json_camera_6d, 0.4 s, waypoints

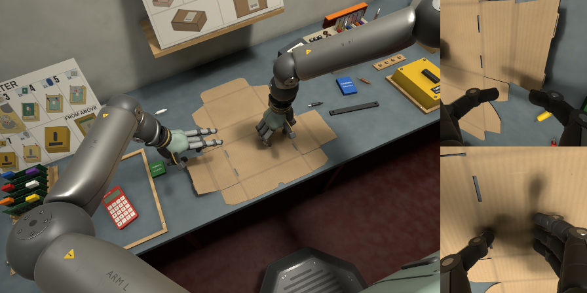R 192 -42 870, 9 51 86, -92 37 -12, 54, tips 0 -37 144, 23 35 146, 0 35 147, -23 35 146. L -87 28 804, 45 33 83, -81 54 23, 37, tips 0 28 130, 23 -102 129, 0 -26 131, -23 -102 129. Base. Camera 763, -11 -51 -85
{"right": {"position": [0.192, -0.042, 0.870], "rotation": [0.378, 0.777, -0.503, -0.921, 0.371, -0.119], "gripper": 0.054, "thumb": [0.000, -0.037, 0.144], "index": [0.023, 0.035, 0.146], "middle": [0.000, 0.035, 0.147], "ring": [-0.023, 0.035, 0.146]}, "left": {"position": [-0.087, 0.028, 0.804], "rotation": [0.374, 0.773, -0.512, -0.809, 0.542, 0.228], "gripper": 0.037, "thumb": [0.000, 0.028, 0.130], "index": [0.023, -0.102, 0.129], "middle": [0.000, -0.026, 0.131], "ring": [-0.023, -0.102, 0.129]}, "base": [0.000, 0.000, 0.000]}

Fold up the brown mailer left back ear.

{"right": {"position": [0.194, -0.036, 0.878], "rotation": [0.375, 0.775, -0.509, -0.921, 0.376, -0.107], "gripper": 0.055, "thumb": [0.000, -0.035, 0.145], "index": [0.023, 0.038, 0.148], "middle": [0.000, 0.037, 0.147], "ring": [-0.023, 0.036, 0.146]}, "left": {"position": [-0.070, 0.001, 0.862], "rotation": [0.373, 0.773, -0.513, -0.876, 0.475, 0.078], "gripper": 0.036, "thumb": [0.000, 0.028, 0.129], "index": [0.023, -0.102, 0.129], "middle": [0.000, -0.025, 0.129], "ring": [-0.023, -0.102, 0.129]}, "base": [0.000, 0.000, 0.000]}
